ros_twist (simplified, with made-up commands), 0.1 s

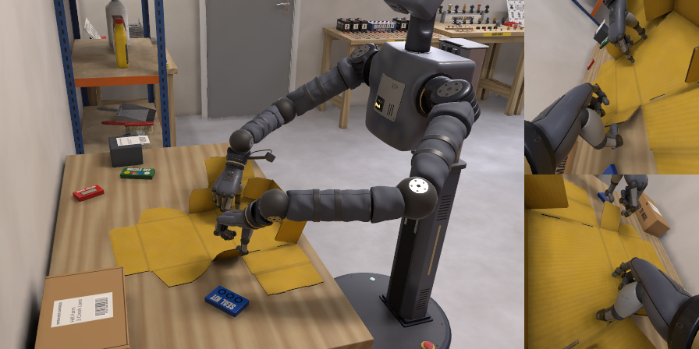R 591 -17 17, 1 0 -100, 63 78 0, 52, tips 15 0 125, 14 92 126, 7 43 73, -10 41 65, -21 40 59. L 654 207 59, 24 -7 -97, -34 93 -15, 26, tips 16 -20 105, 16 -77 107, 6 -44 74, -10 -40 66, -21 -39 59. Base. Camera 928 1199 778, -30 -84 -45, -95 32 4

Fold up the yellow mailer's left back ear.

right_twist: {linear: {x: 0.000, y: 0.000, z: 0.000}, angular: {x: 0.00, y: 0.00, z: 0.00}}
right_gripper: {position: 0.056}
right_thumb: {thumb_x: 0.000, thumb_y: 0.000, thumb_z: 0.000}
right_index: {index_x: 0.000, index_y: 0.000, index_z: 0.000}
right_middle: {middle_x: 0.000, middle_y: 0.000, middle_z: 0.000}
right_ring: {ring_x: 0.000, ring_y: 0.000, ring_z: 0.000}
right_little: {little_x: 0.000, little_y: 0.000, little_z: 0.000}
left_twist: {linear: {x: 0.007, y: -0.089, z: 0.045}, angular: {x: 0.00, y: 0.00, z: 0.00}}
left_gripper: {position: 0.025}
left_thumb: {thumb_x: 0.000, thumb_y: 0.000, thumb_z: 0.000}
left_index: {index_x: 0.000, index_y: 0.000, index_z: 0.000}
left_middle: {middle_x: 0.000, middle_y: 0.000, middle_z: 0.000}
left_ring: {ring_x: 0.000, ring_y: 0.000, ring_z: 0.000}
left_little: {little_x: 0.000, little_y: 0.000, little_z: 0.000}
cmd_vel: {linear: {x: 0.000, y: 0.000}, angular: {z: -0.01}}
